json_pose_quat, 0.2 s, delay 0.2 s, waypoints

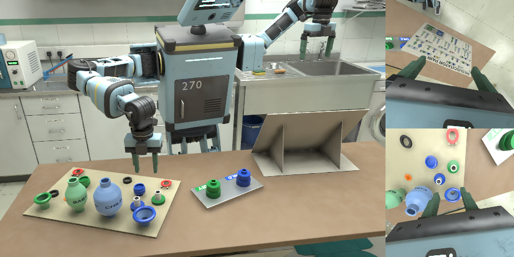R 497 -337 174, 0 1 -100, 34 94 1, 50. L 339 391 463, 0 0 -100, 0 100 0, 110. Base. Camera 1298 -424 700, -86 27 -43, 30 95 -1
{"right": {"position": [0.497, -0.337, 0.174], "rotation": [0.002, 0.173, 0.985, 0.003], "gripper": 0.050}, "left": {"position": [0.339, 0.391, 0.463], "rotation": [0.000, 0.000, -1.000, 0.000], "gripper": 0.110}, "base": [0.000, 0.000, 0.000]}

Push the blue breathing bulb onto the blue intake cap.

{"right": {"position": [0.495, -0.400, 0.185], "rotation": [0.003, 0.202, 0.979, -0.001]}, "left": {"position": [0.339, 0.391, 0.462]}}
